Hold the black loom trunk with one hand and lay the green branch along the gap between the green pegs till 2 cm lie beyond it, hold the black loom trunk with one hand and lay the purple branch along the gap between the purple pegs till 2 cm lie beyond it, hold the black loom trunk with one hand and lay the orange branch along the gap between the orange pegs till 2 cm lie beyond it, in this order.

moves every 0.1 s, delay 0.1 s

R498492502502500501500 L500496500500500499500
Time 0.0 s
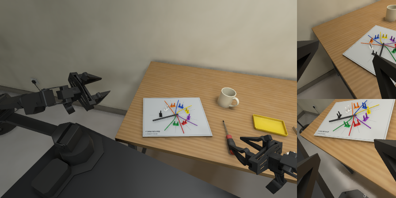C544 R579631329450547573586519547066 L455609375563540567563525426066

R499494507499503502500
R499496515495508504495
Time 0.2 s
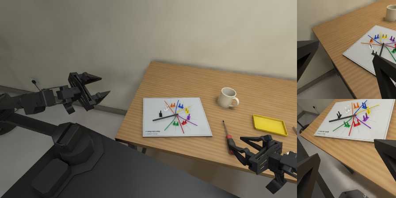C544 R579631329450547573586520546066 L455609375563540567563525426066

R499498523491514506500 L500495501
R499497524490515507500 L500495501501500499500
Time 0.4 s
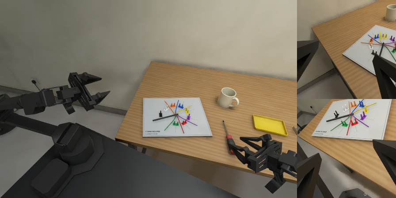C544 R580632331454551573589523540061 L455609375563540567563525426066

R498495518493511506500
hold
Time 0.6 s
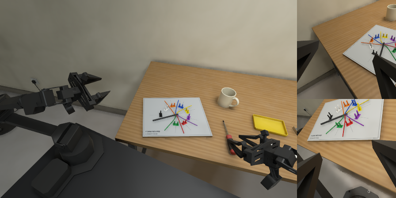C544 R580633334458554573591528532061 L455609375563540567563525426066

hold
hold
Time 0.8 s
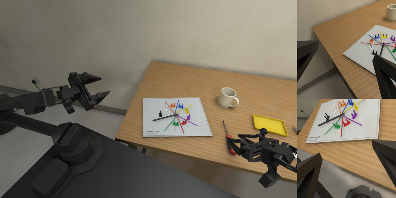C544 R580634334459555573591529530061 L455609375563540567563525426066

R498490505
hold
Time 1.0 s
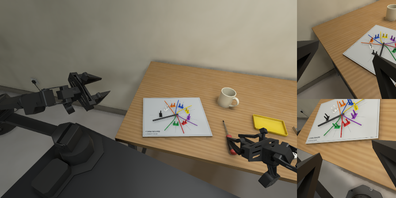C544 R580634334459555573591530529061 L455609375563540567563525426066

R498490505502501502500
R497490508501502503500
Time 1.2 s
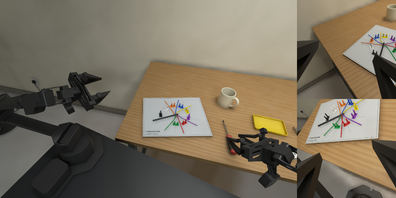C544 R580634334459555573591530529061 L455609375563540567563525426066

R495490515497507508500
R492490525492513514500
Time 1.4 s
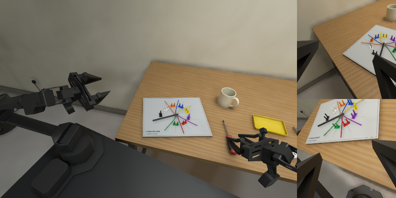C544 R580634335459555573591532527061 L455609375563540567563525426066

R488491535486521520500
R482494544481528527500
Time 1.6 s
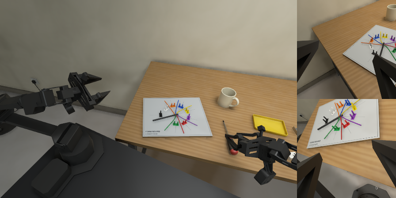C544 R579634340462557573590541515061 L455609375563540567563525426066

R476497550476535533500
R471501554473541538500
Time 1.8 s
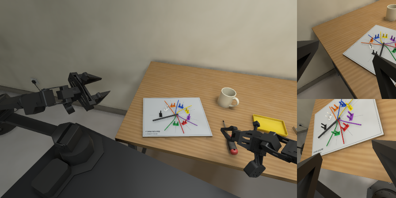C544 R576635346465561571582556492061 L455609375563540567563525426066

R469505557471547541500
R466511557469551543500
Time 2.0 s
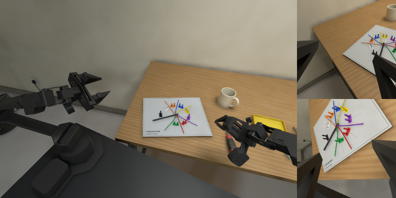C544 R572637355469566569562568462061 L455609375563540567563525426066

R463516555468554544500
R462521549468556544500
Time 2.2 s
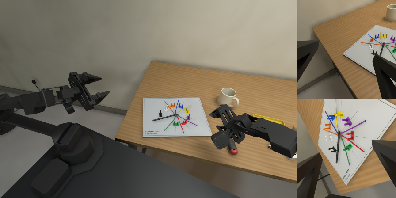C544 R569640361472570565539570441061 L455609375563540567563525426066

R461524543469557542500
R461526535470555539500
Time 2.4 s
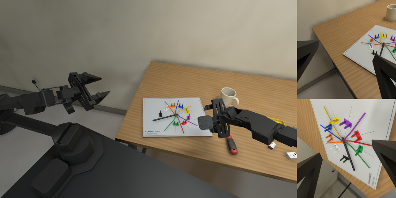C544 R563646370476578558490558419061 L455609375563540567563525426066

R463526527472552535500
R466524520475547530500
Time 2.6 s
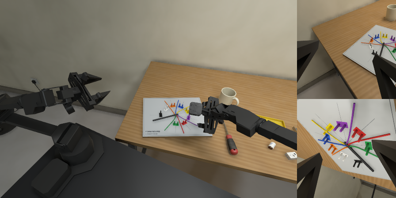C544 R557653375477583552455538419061 L455609375563540567563525426066

R470521514479542525500
R475515510483534520500
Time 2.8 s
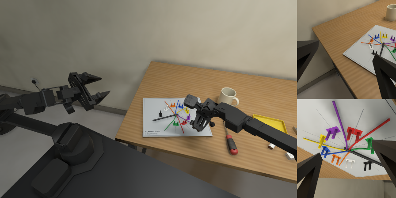C544 R553659377478586545431519430061 L455609375563540567563525426066

R479508506487526516500
R484500505492517511500
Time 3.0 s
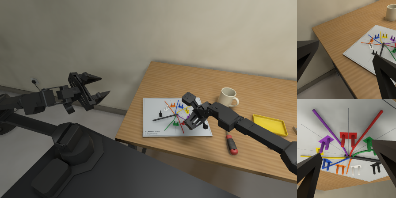C544 R551663377478589541419507442061 L455609375563540567563525426066

R489493504
hold
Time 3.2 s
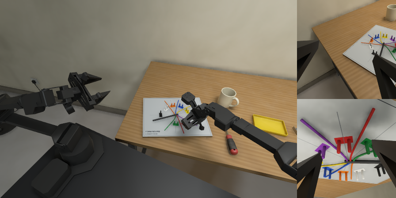C544 R550665378478590538415501447061 L455609375563540567563525426066

hold
hold
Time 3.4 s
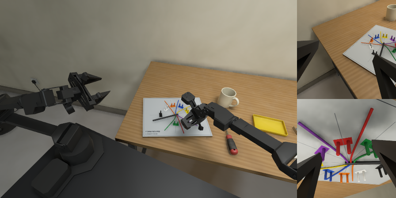C544 R549665378478590538415501448061 L455609375563540567563525426066

R496486508503502504476
R498488512503504506474
R498492518502506508500
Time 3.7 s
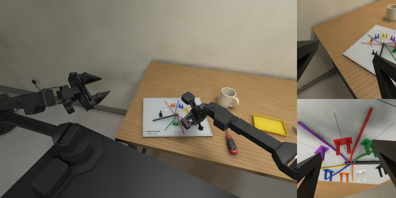C544 R549665378477590538414500448038 L455609375563540567563525426066

R499495523502506509500
R499498525
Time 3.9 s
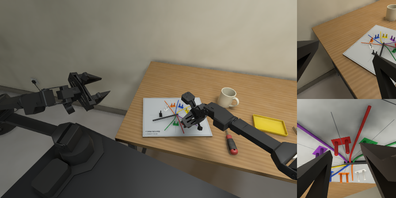C544 R548666379475589538413497450035 L455609375563540567563525426066

R498499523502504506500
R496497518
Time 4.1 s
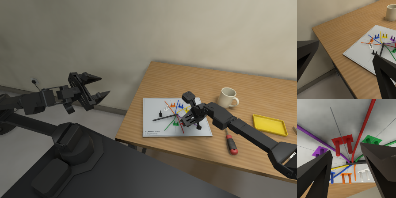C544 R549668382474588538412494453035 L455609375563540567563525426066

R494494513
hold
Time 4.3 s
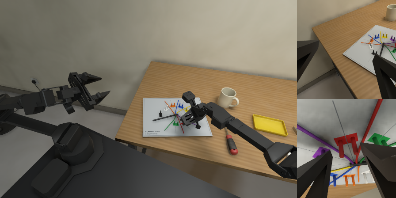C544 R548671384473588538412493453035 L455609375563540567563525426066

hold
hold
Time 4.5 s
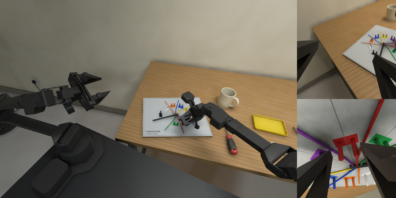C544 R548671385473588538412493454035 L455609375563540567563525426066

hold
R498484506503501502465
